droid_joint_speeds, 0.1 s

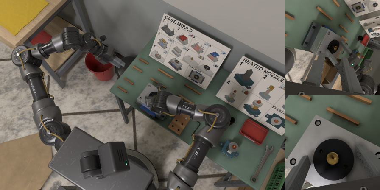R joints 98 9 -103 114 -62 -27 -25, 509 24 116, 43 33 -84, 61 -79 0, 84. L joints 99 60 -80 112 -60 25 -10, 520 238 277, 19 -68 -71, 19 -68 70, 28. Torso joints 707. Base. Camera 82 -179 1347, 30 20 -93, 51 -86 -2

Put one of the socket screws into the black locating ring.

[0.12, 0.20, 0.08, 0.27, -0.02, 0.02, -0.01, 0.23, 0.00, -0.01, 0.00, 0.00, 0.00, 0.00, 0.00, 0.75, 0.000, 0.000, 0.000, 0.00]
